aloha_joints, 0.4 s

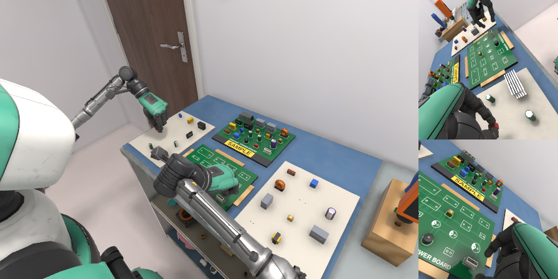R joints 94 52 -74 141 48 -98 85, 449 -102 73, 5 0 -100, 100 -7 5, 16, tips 15 25 125, 15 68 125, 6 44 74, -9 40 66, -21 39 59. L joints 59 55 -21 97 97 -97 -51, 518 270 81, -1 1 -100, -15 99 1, 0, tips 15 -36 124, 17 -54 126, 7 -45 62, -10 -43 56, -22 -42 51. Torso joints 126. Base. Camera 219 -349 551, 51 57 -64, 69 -72 -10
[1.037, 0.956, -0.372, 1.700, 1.696, -1.692, -0.884, 0.00, 0.015, -0.036, 0.124, 0.017, -0.054, 0.126, 0.007, -0.045, 0.062, -0.010, -0.043, 0.056, -0.022, -0.042, 0.051, 1.632, 0.900, -1.296, 2.457, 0.846, -1.717, 1.488, 0.16, 0.015, 0.025, 0.125, 0.015, 0.068, 0.125, 0.006, 0.044, 0.074, -0.009, 0.040, 0.066, -0.021, 0.039, 0.059, 0.126, 0.000, 0.000, 0.000]

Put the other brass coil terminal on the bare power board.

[0.981, 0.918, -0.461, 2.116, 1.348, -1.449, -0.057, 0.00, 0.018, -0.049, 0.120, 0.018, -0.042, 0.121, 0.007, -0.045, 0.062, -0.010, -0.044, 0.056, -0.021, -0.042, 0.051, 1.606, 1.122, -1.220, 2.399, 0.939, -1.534, 1.254, 0.17, 0.015, 0.025, 0.125, 0.015, 0.068, 0.126, 0.006, 0.044, 0.073, -0.010, 0.040, 0.066, -0.021, 0.039, 0.059, 0.126, 0.000, 0.000, 0.000]
